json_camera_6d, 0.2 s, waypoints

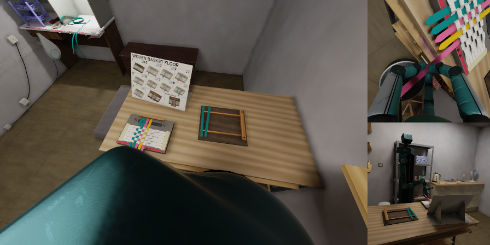R -257 225 710, 11 5 99, 94 -33 -9, 9, tips 0 -15 152, 7 4 148, -13 8 152. Base. Head 44 58. Camera 766, 0 -53 -85
{"arm": {"position": [-0.257, 0.225, 0.710], "rotation": [-0.321, -0.943, 0.087, 0.941, -0.328, -0.086], "gripper": 0.009, "thumb": [0.000, -0.015, 0.152], "index": [0.007, 0.004, 0.148], "middle": [-0.013, 0.008, 0.152]}, "base": [0.000, 0.000, 0.000], "head": [0.776, 1.016]}

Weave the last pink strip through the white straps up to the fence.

{"arm": {"position": [-0.253, 0.211, 0.720], "rotation": [-0.321, -0.944, 0.078, 0.941, -0.327, -0.089], "gripper": 0.000, "thumb": [0.000, -0.010, 0.149], "index": [0.006, 0.004, 0.148], "middle": [-0.007, 0.004, 0.148]}, "base": [0.000, 0.000, 0.000], "head": [0.775, 1.015]}
